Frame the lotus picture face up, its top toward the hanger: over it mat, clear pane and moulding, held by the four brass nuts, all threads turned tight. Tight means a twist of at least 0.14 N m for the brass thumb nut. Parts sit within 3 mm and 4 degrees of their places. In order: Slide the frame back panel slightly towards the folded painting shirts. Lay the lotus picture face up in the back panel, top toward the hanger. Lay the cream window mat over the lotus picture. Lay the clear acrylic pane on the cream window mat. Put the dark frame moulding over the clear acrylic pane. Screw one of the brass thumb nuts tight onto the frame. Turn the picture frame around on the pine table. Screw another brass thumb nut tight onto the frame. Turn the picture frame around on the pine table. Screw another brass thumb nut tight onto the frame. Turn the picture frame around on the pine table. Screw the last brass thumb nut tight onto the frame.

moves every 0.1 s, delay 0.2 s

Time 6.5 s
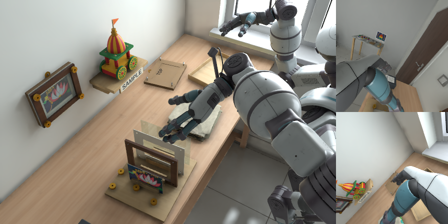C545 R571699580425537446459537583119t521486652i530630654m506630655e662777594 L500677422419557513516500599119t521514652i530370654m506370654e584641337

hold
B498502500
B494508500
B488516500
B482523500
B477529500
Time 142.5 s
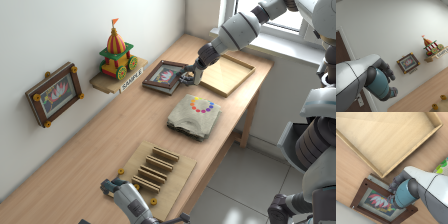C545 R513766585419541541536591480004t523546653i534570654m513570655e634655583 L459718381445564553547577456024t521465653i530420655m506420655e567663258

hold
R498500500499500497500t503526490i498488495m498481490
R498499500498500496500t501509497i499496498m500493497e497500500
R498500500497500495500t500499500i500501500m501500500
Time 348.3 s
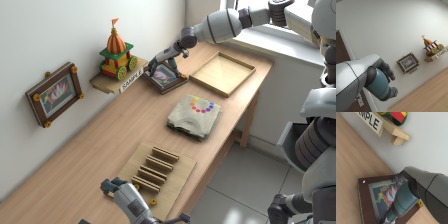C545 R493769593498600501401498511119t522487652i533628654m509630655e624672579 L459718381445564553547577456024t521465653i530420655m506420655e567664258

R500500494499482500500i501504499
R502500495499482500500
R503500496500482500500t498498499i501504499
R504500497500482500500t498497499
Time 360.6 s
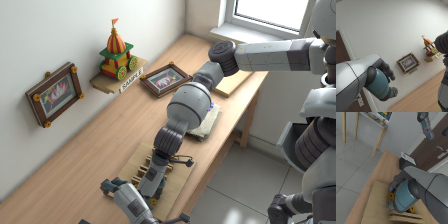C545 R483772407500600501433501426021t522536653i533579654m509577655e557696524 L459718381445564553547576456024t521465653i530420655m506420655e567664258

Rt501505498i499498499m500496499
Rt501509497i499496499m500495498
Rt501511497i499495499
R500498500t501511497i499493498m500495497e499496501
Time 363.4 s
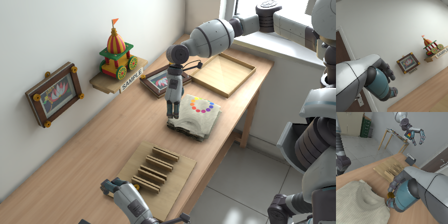C545 R506751506499600499474499403016t522539653i533577654m509574654e609676574 L459718381445564553547576456024t521465653i530420655m506420655e568664258

R513501555501492499500e514498505
R512501555500493499500e512497504
R512502555500493499500e509497503
R513502555501493500500e507496503
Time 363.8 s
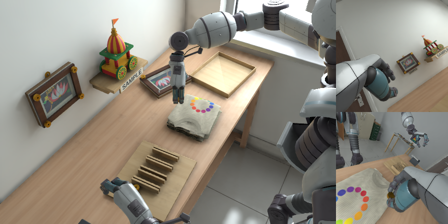C545 R511751530500600500486500401016t522539653i533577654m509574654e616675577 L459718381445564553547576456024t521465653i530420655m506420655e567664258

R513503555501492500500e505498502
R512501555501492499500e501499500
R512501555501493499500e498497500
R512502555501493499500e496497500
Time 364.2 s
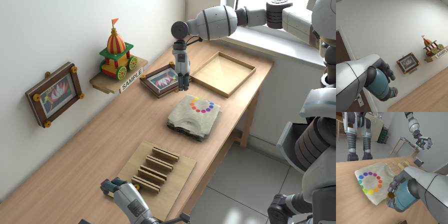C545 R516751553499600499497499400016t522539653i533577654m509574654e620674578 L459718381445564553547577456024t521465653i530420655m506420655e567664258

R513503555501492499500e493498499
R512505553501492499500e490499497
R510511546501494499500e488502495
R508519536502495499500e486506495
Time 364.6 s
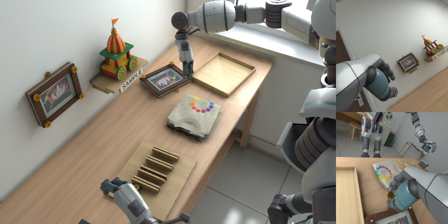C545 R522752576500600499508499400016t522539653i533577654m509574654e619674578 L459718381445564553547576456024t521465653i530420655m506420655e568664258

R504522522e489507495
R501518510
R501510504501499500500
R501504501
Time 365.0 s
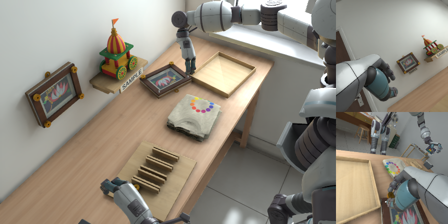C545 R524759589500600499514499401016t522539653i533577654m509574654e614676576 L459718381445564553547576456024t521465653i530420655m506420655e568664258

R500501500
hold
hold
hold
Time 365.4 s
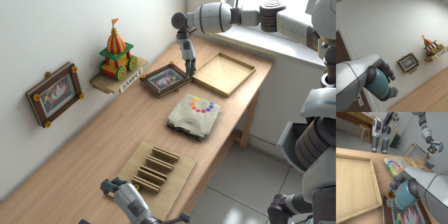C545 R524761589500600500514500401016t522539653i533577654m509574654e613677575 L459718381445564553547577456024t521465653i530420655m506420655e567664258

R497501501
R494503502
R495504501
R498505500
R500505501
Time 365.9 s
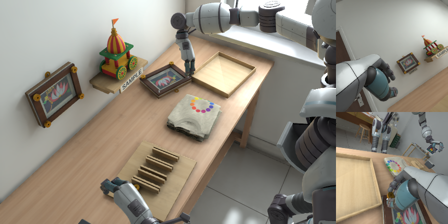C545 R523762589500600500514500401016t522539653i533577654m509574654e611678574 L459718381445564553547577456024t521465653i530420655m506420655e568664258

R500505500
R500504500
R500504500
R500503500
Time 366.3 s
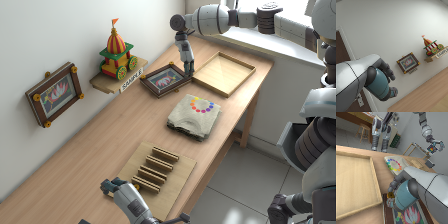C545 R523764590500600500514500401016t522539653i533577654m509574654e610679574 L459718381445564553547576456024t521465653i530420655m506420655e567664258

R500503500
R500502500
R500502499
hold
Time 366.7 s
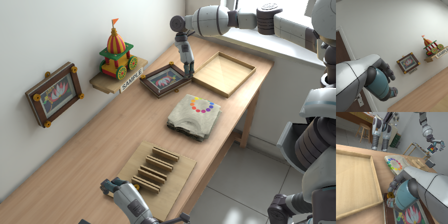C545 R523765590500600500514500401016t522539653i533577654m509574654e610679574 L459718381445564553547576456024t521465653i530420655m506420655e567664258

R500501500
hold
hold
R501501500500506500500t502516495i499490497m499494497
R503502500500515500500t502519494i499489497m499492497
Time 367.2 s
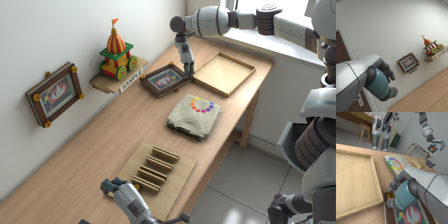C545 R523766590500600500514500401016t522539653i534577654m509573654e610680573 L459718381445564553547577456024t521465653i530420655m506420655e567664258

R504502500500530500500i498489497e536499511
R503502500500545500500t503519494e552497514
R502502500500552501500
R502502500500553501500e563493511
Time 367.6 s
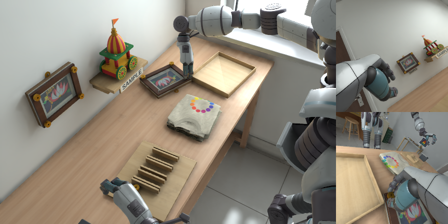C545 R523766590501600500492501400014t521540653i534576654m509572654e617680576 L459718381445564553547576456024t521465653i530420655m506420655e567664258

R502502499500549501500
R501502499500545502500e544483507
R500502499500539502500
R501502499500531502500e522480504
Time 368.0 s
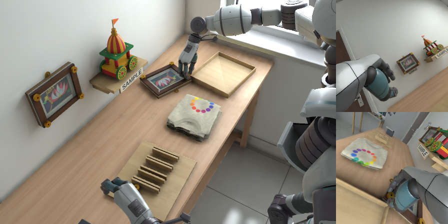C545 R524766590502600501427502432014t521540653i534576654m509572654e640677581 L459718381445564553547577456024t521465653i530420655m506420655e567664258

R501502499500525501500e511476504
R501502500500523500500e505474503
R501502500500523500500
R501502500501523501500t504518495m500494498
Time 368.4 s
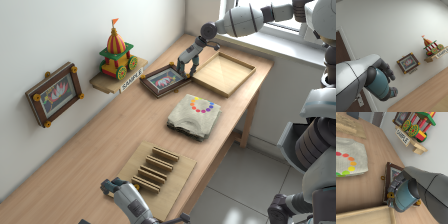C545 R524766590501600500404501473014t521540653i534576654m509572654e650668583 L459718381445564553547577456024t521465653i530420655m506420655e567664258

R501502499501522500500
R500502500500521500500
R500502500500521500500e501500500
R500502500501521500500t503516495m500495498
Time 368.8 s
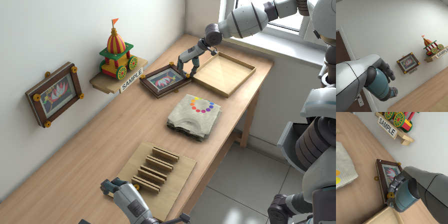C545 R524766589500600500400500506014t521540653i534577654m509572654e651661583 L459718381445564553547577456024t521465653i530420655m506420655e567663258

R500502500501525500500t502515496i498490497m500496498
R500502500500530500500
R499502500501533500500t502514496i499491497e491512499
R499502500501538499500
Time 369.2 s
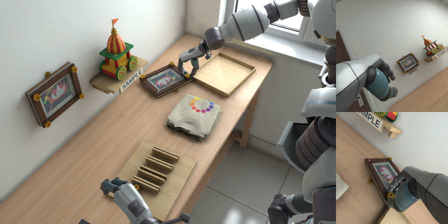C545 R524766589500600500407500538014t522540653i534576654m509572654e652663583 L459718381445564553547577456024t521465653i530420655m506420655e567663258

R499502500501546499500e472513498
R499502501501551499500
R498501500501553499500e454515495
R499502500501554499500t503515496
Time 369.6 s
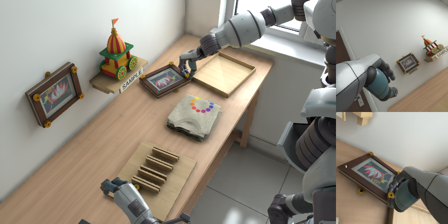C545 R524766589500600499442501581014t521540653i534576654m509572654e646668583 L459718381445564553547577456024t521465653i530420655m506420655e567664258

R499501500501554498500e447516489
R499501500501554498500
R499501501501554498500e451517485
R500501500500554498500
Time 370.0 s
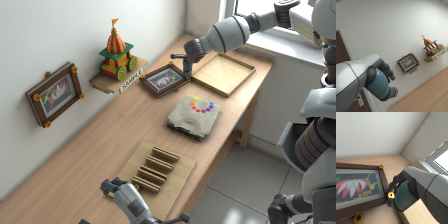C545 R524766589498600499515501599014t521540653i535576654m509572654e628674580 L459718381445564553547576456024t521465653i530420655m506420655e567664258

R500501500500554498500e459518482
R500501500500549498500
R500500500500539498500
R500501499500525499500
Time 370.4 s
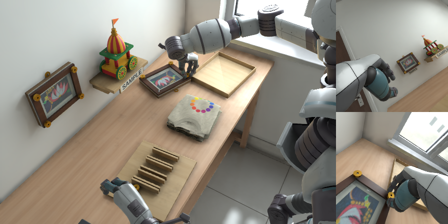C545 R523766590499600500581501559014t521540653i535576654m509573654e611682573 L459718381445564553547576456024t521465653i530420655m506420655e567664258

R500500500500512499500
hold
Rt504511497i498492498m500497499
Rt503509498i498493498m500498500
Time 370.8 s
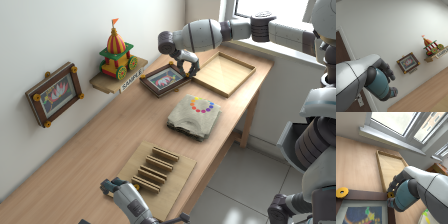C545 R523766590500600500598500522014t521540653i535576654m509573654e603686569 L459718381445564553547576456024t521465653i530420655m506420655e567664258

Rt502505499i499496499m500499500
Rt499500500i500499500m500500499
Rt499500500i500500499
Rt499500500i500501500m500501500
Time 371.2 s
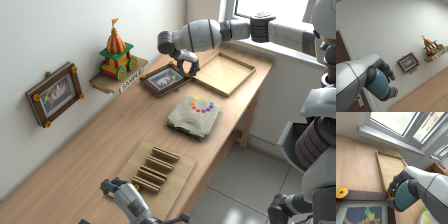C545 R523766590500600500597499522017t522538653i535577655m509573654e603686569 L459718381445564553547577456024t521465653i530420655m506420655e567664258

R500500500500498500500t500500499m500501500
R500500500500496500500t500499499i500501500m500502500
R500500500500492500500t500495500i500505500m500506500
R500500500500487500500t500491500i499510500m500513500e507493505
R500500500500475500500m500513500
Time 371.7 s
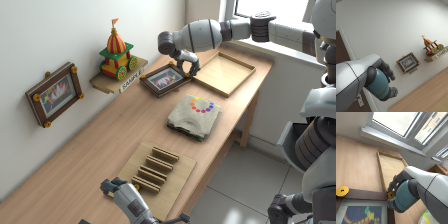C545 R523766590501600500596499526019t521537653i535579654m509575654e604686569 L459718381445564553547577456024t521465653i530420655m506420655e567664258

R500499499500460500500t500496500i499504500m500507500
R501500499499450500500i500499500e534481517
R502500499499446501500m500499500
R502500500500445501500i500499500e545480517
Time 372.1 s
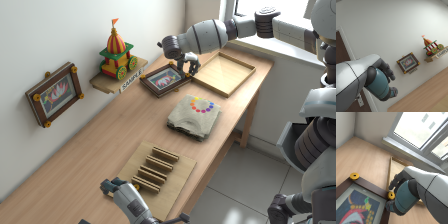C545 R523766589501600500576499565038t521529653i534588655m509588654e609683572 L459718381445564553547577456024t521465653i530420655m506420655e567664258

R501500499500445501500
R500500499499446501500e550482512
R501500499499446501500
R501499500499445501500e551482508
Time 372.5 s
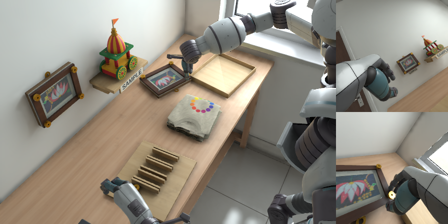C545 R523766589501600501506499600036t521530653i534586655m509587654e626675579 L459718381445564553547577456024t521465653i530420655m506420655e568664258

R502501500499445501500
R501499501499450502500
R501499501498459502500e526488501
R500499501498465501500
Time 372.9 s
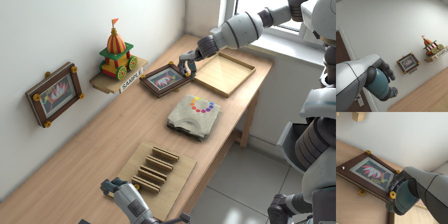C545 R524766589502600501433500574036t521530653i534586655m509587654e645668583 L459718381445564553547577456024t521465653i530420655m506420655e568664258

R499499502498468501500m500500501e505483502
R500501501498473501500e499483502
R499499502499478501500
R499498501499480501500
